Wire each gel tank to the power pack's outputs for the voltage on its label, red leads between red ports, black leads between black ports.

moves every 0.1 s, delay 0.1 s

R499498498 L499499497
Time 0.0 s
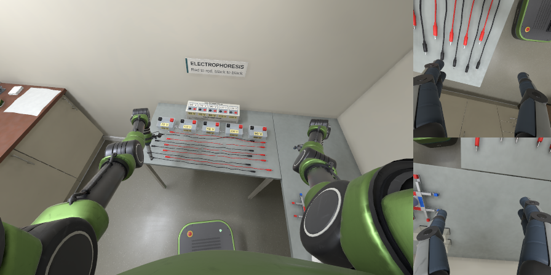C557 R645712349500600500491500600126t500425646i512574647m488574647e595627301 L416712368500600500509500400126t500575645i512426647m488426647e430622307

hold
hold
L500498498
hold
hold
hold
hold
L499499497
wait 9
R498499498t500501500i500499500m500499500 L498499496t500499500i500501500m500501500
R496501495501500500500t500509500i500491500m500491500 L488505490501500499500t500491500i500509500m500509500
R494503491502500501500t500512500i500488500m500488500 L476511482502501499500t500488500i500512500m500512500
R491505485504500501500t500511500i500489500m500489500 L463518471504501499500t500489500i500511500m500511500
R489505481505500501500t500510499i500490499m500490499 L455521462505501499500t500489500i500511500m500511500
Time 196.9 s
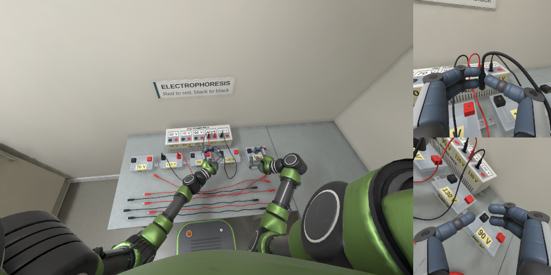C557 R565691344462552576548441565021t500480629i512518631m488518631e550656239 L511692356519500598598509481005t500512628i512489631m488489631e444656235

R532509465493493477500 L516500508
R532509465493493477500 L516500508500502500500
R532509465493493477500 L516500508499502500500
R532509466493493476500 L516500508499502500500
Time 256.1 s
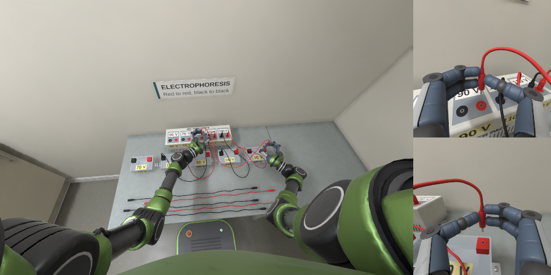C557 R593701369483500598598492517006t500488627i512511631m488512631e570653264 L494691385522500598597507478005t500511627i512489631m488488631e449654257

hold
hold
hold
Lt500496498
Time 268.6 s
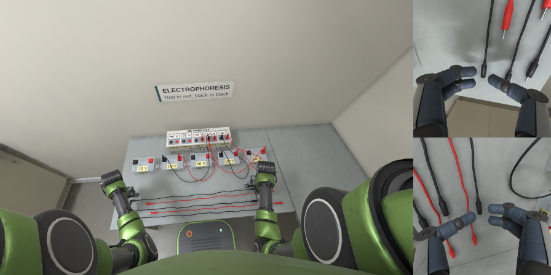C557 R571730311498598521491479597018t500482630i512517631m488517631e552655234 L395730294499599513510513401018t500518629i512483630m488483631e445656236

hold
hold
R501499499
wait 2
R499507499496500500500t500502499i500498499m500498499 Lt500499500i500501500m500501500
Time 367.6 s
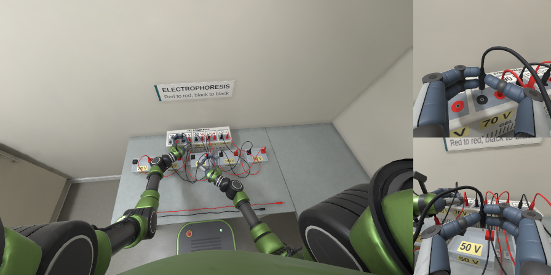C557 R502696346470501596595492530005t500489628i512511631m488512631e563654227 L464700382522500598597509478006t500512628i512489630m488489631e443654258

hold
hold
hold
L500503499499500500500
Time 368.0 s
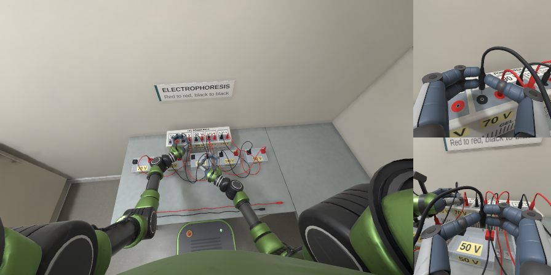C557 R502696346470501596595492530006t500489628i512511631m488512631e563654227 L464700382522500598597509478006t500512628i512489630m488489631e443654258

L500506499498500500500
L500509499497500500500
L500509499
L500508499498500500500
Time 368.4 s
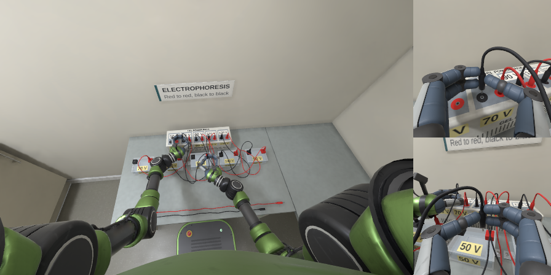C557 R502696346470501596595492530006t500489628i512511631m488512631e563654227 L464702383522503598597508478006t500512628i512489630m488489631e443654259

L499506499
L499504499498500501500
L499503498499500501500
L499502498498500501500
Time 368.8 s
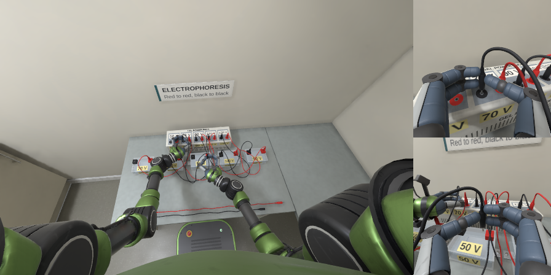C557 R502696346470501596595493530006t500489628i512511631m488512631e563654227 L464704383521507597597508478006t500512628i512489630m488489631e442654260

hold
L499501498499501500500
hold
hold
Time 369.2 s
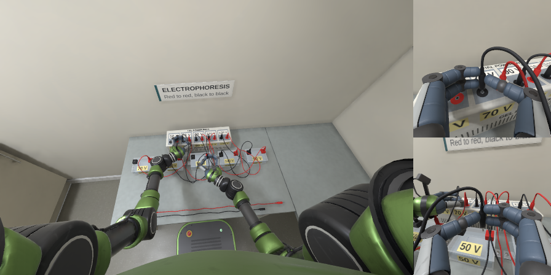C557 R502696346470501596595493530006t500489628i512511631m488512631e563654227 L464705383521510597597508478006t500512628i512489630m488489631e443654258

L500501498502500500500
hold
hold
hold
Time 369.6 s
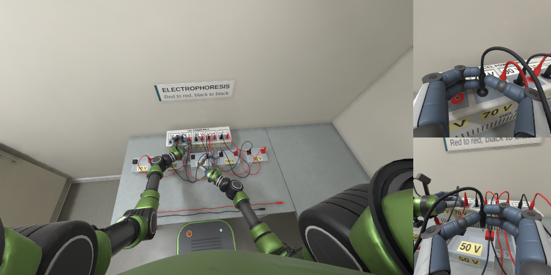C557 R502696346470501596595492530006t500489628i512511631m488512631e563654227 L464705383521511597597508478006t500512628i512489630m488489631e443654258

L500502498t500493496i500506496m500507496
L500504498t500488492i500511494m500511494
L500507498t500485490i500513493m500513493
L500509498
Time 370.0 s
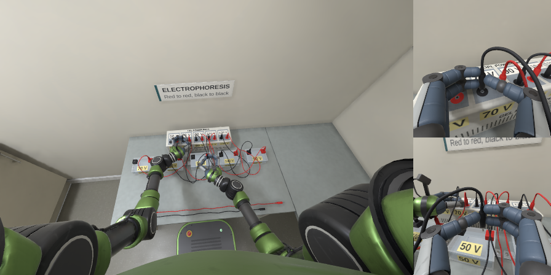C557 R502696346470501596595492530006t500489628i512511631m488512631e563654227 L464705383521511597597508478004t500511627i512490630m488490630e443654258

L500510498m500512493
L499512498
L499514498m500513492
L499514499
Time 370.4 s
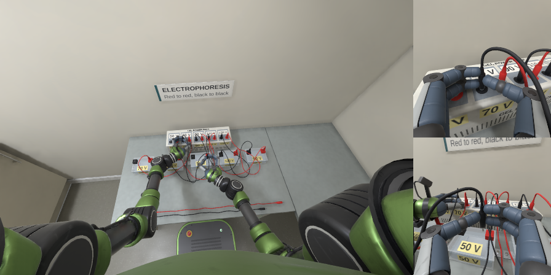C557 R502696347470500596595492530006t500489628i512511631m488512631e562654228 L464707383521511597597508478002t500509626i512490630m488490631e442654260

L499512499
hold
hold
hold
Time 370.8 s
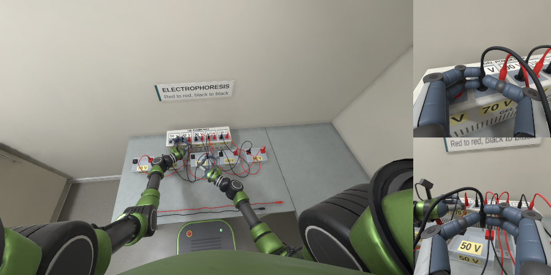C557 R502696347470500596595492529005t500489628i512511631m488512631e562654229 L464708384520512597597508479002t500509626i512490630m488490630e442653262

hold
L499506500
L499503500
L500502500t500492496i500508495m500508495
Lt500501500i500500498m500500498
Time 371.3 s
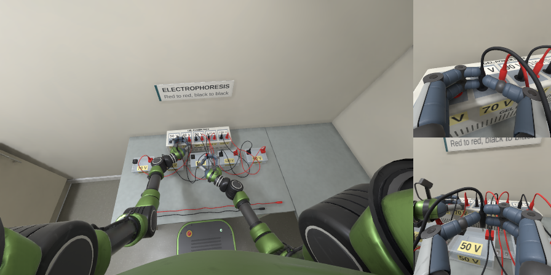C557 R502696347470500596595493529005t500489628i512511631m488512631e562654228 L464708383520512597597508479002t500509626i512490630m488490630e442653261

Lt500508503i500494500m500494500
Lt500509504i500494501m500494500
Lt500509504i500494501m500494501
Lt500504502i500497501
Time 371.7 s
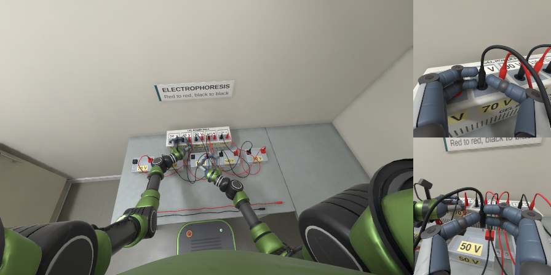C557 R502696346470500596595492529005t500489628i512511631m488512631e563654227 L464708382520512597597508479014t500516629i512485630m488485630e443654260

Lt500501500i500499500m500499500
hold
R500500500 Lt500499500
Lt500499500
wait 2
L499499497
L498496493
L496494487
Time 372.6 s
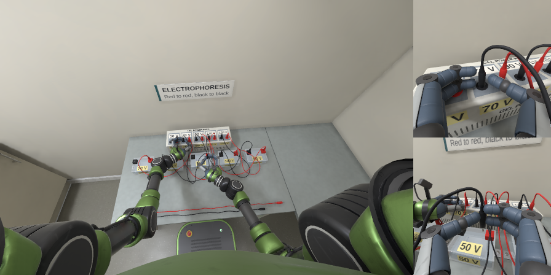C557 R502696346470501596595492530005t500489628i512511631m488512631e563654227 L464708382521512597597508478017t500518630i512483631m488483631e443654259

L496492483
L497493485
L498495490
hold
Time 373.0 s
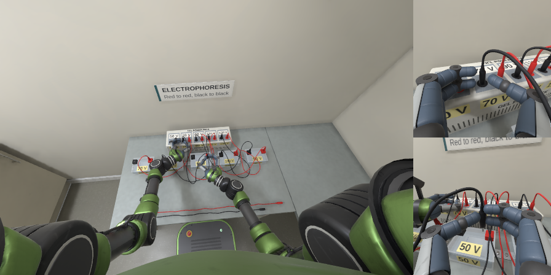C557 R502696346470501596595493530005t500489628i512511631m488512631e563654226 L463706378521511597597508478017t500518630i512483631m488483631e443655253

hold
hold
hold
hold
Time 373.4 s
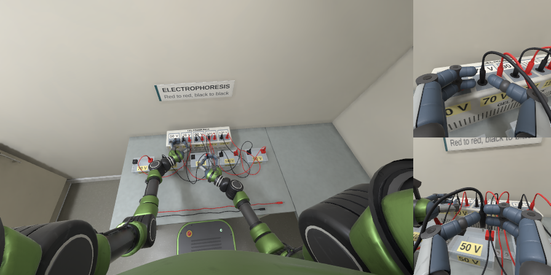C557 R502696346470501596595492530005t500489628i512511631m488512631e563654227 L463705377521510597597508478017t500518630i512483631m488483631e443655253

R500499499
Re501504498 Le500505497
Re501507497 L500499499e500509495
R500499499e502510496 Le501512493
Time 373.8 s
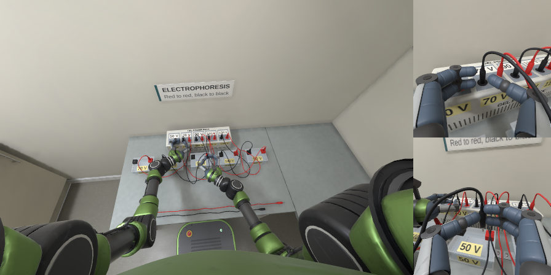C557 R502695346470501596595493529005t500489628i512511631m488512631e563653227 L463705377521510597597508478017t500518630i512483631m488483631e443655252

Re502511495 Le501514493
Re502513494 Le501516492
Re503515494 Le501518492
Re503517493 L500498499e501521491
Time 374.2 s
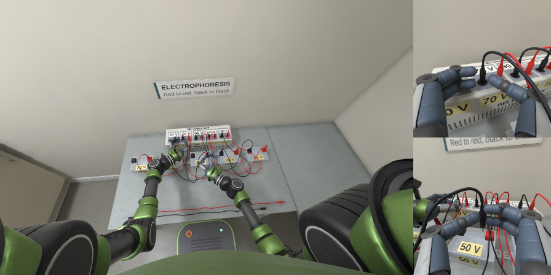C557 R502691346470501596595492530005t500489628i512511631m488512631e563653225 L463700377521510597597508478017t500518630i512483631m488483631e443655250

Re503519493 Le501522490
Re503521493 Le501524490
Re503522493 Le501526491
Re503523493 Le501527491
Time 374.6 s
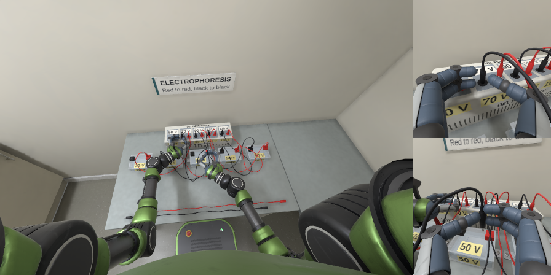C557 R502683346470501596595492529005t500489628i512511631m488512631e564652223 L463693377521510597597508478017t500518630i512483631m488483631e444655247

Re503524493 Le501527492
Re502524494 Le501527493
Re502524494 Le501527494
Re502525495 Le501527494
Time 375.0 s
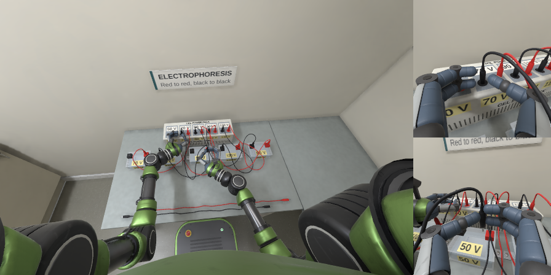C557 R502675346470501596595492530005t500489628i512511631m488512631e565651220 L463684377521510597597508478017t500518630i512483631m488483631e444655244

Re502525495 Le501527495
R500499499501500500500e502525496 Le501527496
Re501525497 Le500527497
Re501525497 Le500527497
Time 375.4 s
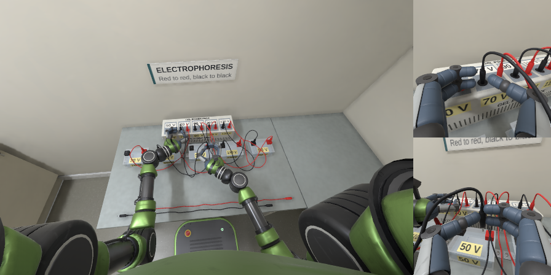C557 R502666346471500596595492529005t500489628i512511631m488512631e566650219 L463675377521510597597508478017t500518630i512483631m488483631e444655242

Re501526498 Le500527498
Re501526498 Le500527499
Re501526499 Le500527499
Re500526499 Le500527500
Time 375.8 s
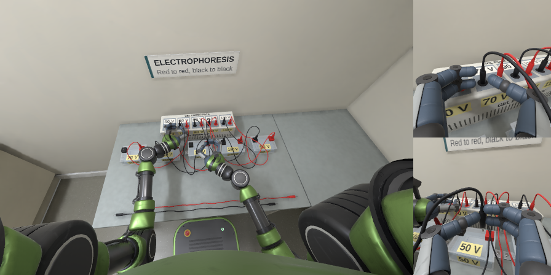C557 R502656346470500596595492529005t500489628i512511631m488512631e566650218 L463666377521510597597508478017t500518630i512483631m488483631e444655241

Re500526500 L500500498e500526500
Re500522500 Le500522501
Re500518501 Le500518501
R500500499e500514501 Le500514502
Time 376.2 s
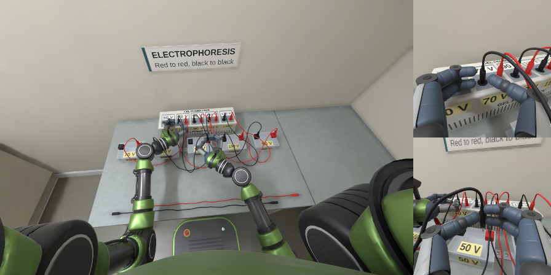C557 R502648346470500596595492530005t500489628i512511631m488512631e566650218 L463658377521510597597508478017t500518630i512483631m488483631e444655241

Re500512501 Le500512502
L501500499
hold
Re500504500 Le500503501
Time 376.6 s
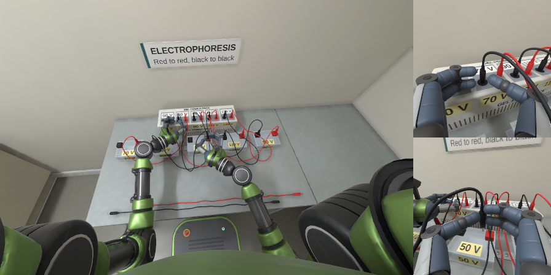C557 R502644346470500596595492529005t500489628i512511631m488512631e566651218 L463654377521510597597508478017t500518630i512483631m488483631e444656241

hold
hold
hold
hold
L500491498t500502500i500499500m500498500
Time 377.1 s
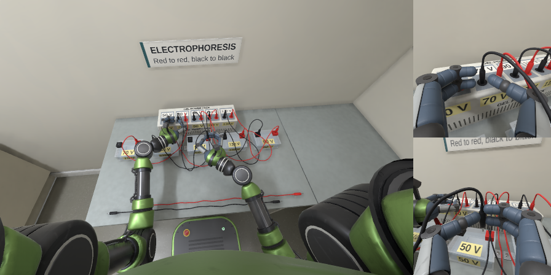C557 R502644346470500596595492529005t500489628i512511631m488512631e566651218 L463653377521510597597508478017t500518630i512483631m488483631e444656242

L499482497
L499474496
L498469494i500499500
R496499500 L495462489
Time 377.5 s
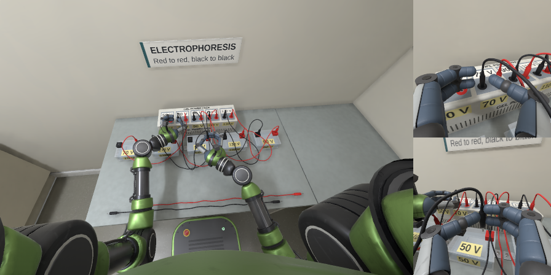C557 R502644346470500596595492529005t500489628i512511631m488512631e566651218 L463649376521510597597508478020t500519630i512482631m488482631e444656242

R489499502501499500500 L489458482499498500500
R471497505503498501500 L475464472498495499500
R454495509505496501500 L462475463497492498500
R440492511506495501500 L453484457497491498500
